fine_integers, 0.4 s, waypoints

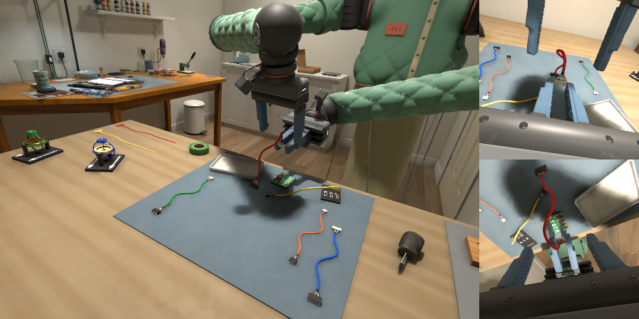R 820 -128 146, -25 3 -97, -11 -99 0, 82. L 793 -124 101, 96 -10 -26, -11 -99 1, 19. Camera 1342 119 338, -75 -50 -43, -58 81 6
82019,-12781,14599,-30940,1699,4005,8191,79310,-12405,10082,24361,-1233,18690,1894

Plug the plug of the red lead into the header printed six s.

82021,-12766,14599,-30941,1690,4004,8191,79308,-12389,10086,24364,-1225,18696,0
